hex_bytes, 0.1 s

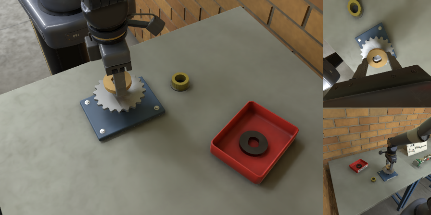R -100 541 497, 0 100 1, 30 1 -95, 56. Camera 1522, -1 79 61, 100 2 0

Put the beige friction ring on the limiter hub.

8058068147E57DF7FD94D
